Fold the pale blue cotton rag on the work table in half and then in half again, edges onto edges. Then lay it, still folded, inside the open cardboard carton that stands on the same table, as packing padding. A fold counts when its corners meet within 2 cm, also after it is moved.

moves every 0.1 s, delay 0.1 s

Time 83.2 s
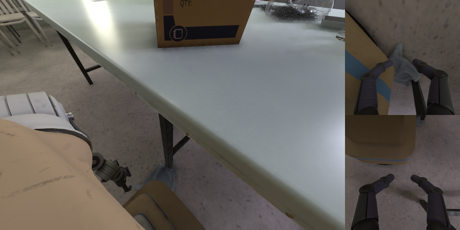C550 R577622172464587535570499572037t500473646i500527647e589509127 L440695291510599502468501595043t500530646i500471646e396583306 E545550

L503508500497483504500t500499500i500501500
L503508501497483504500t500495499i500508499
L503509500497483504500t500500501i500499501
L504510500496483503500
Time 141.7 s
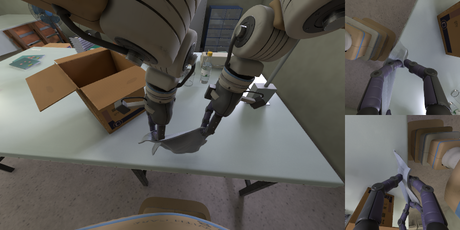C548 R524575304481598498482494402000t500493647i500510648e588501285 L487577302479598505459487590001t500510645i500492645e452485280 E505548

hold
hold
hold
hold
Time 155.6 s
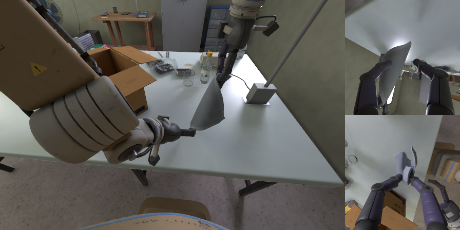C548 R537552338498600509495509401000t500493647i500510648e559489276 L508585311548568556414524545047t500532646i500468647e447496293 E505548

hold
hold
hold
hold
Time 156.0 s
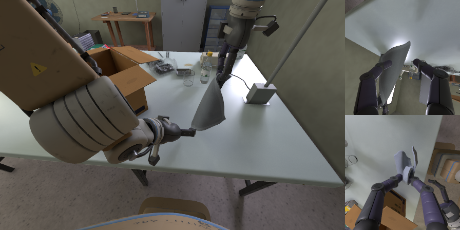C548 R537552338498600509495509401000t500493647i500510648e559489276 L508585311548568556414524545047t500532646i500468647e447496293 E505548

hold
hold
hold
hold
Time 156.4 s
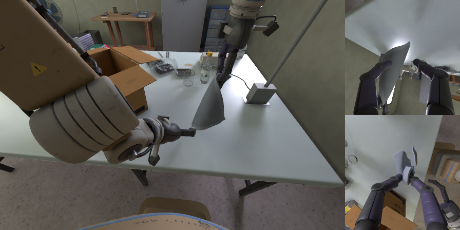C548 R537552338498600509495509401000t500493647i500510648e559489276 L508585311548568556414524545047t500532646i500468647e447496293 E505548

hold
hold
hold
hold
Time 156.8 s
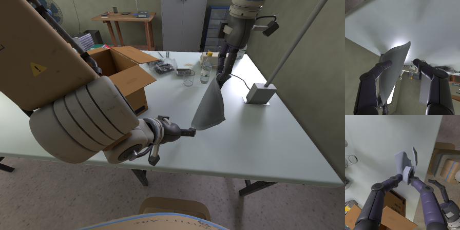C548 R537552338498600509495509401000t500493647i500510648e559489276 L508585311548568556414524545047t500532646i500468647e447496293 E505548

hold
hold
hold
hold
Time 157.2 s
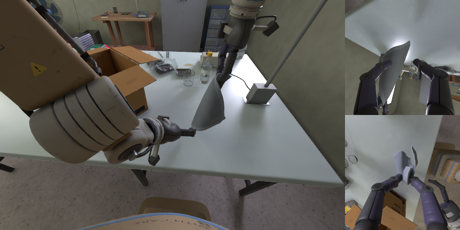C548 R537552338498600509495509401000t500493647i500510648e559489276 L508585311548568556414524545047t500532646i500468647e447496293 E505548

hold
hold
hold
hold
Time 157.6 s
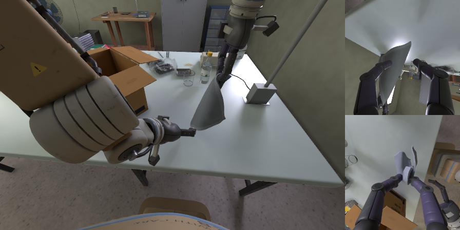C548 R537552338498600509495509401000t500493647i500510648e559489276 L508585311548568556414524545047t500532646i500468647e447496293 E505548

hold
hold
hold
hold
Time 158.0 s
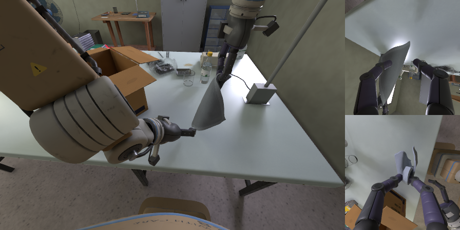C548 R537552338498600509495509401000t500493647i500510648e559489276 L508585311548568556414524545047t500532646i500468647e447496293 E505548

hold
hold
hold
hold
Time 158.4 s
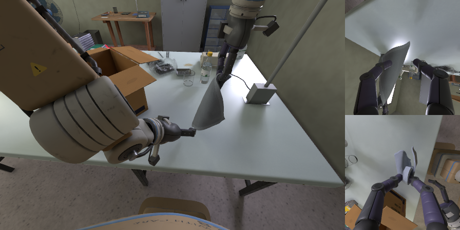C548 R537552338498600509495509401000t500493647i500510648e559489276 L508585311548568556414524545047t500532646i500468647e447496293 E505548

hold
hold
hold
hold
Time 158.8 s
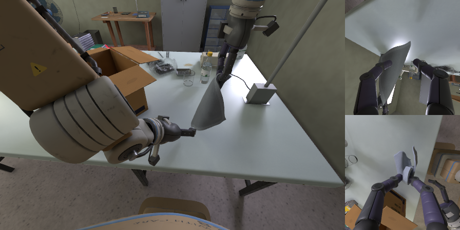C548 R537552338498600509495509401000t500493647i500510648e559489276 L508585311548568556414524545047t500532646i500468647e447496293 E505548

hold
hold
hold
hold
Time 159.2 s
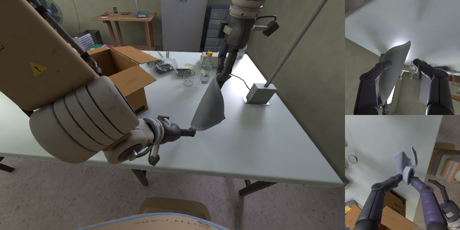C548 R537552338498600509495509401000t500493647i500510648e559489276 L508585311548568556414524545047t500532646i500468647e447496293 E505548

hold
hold
hold
hold
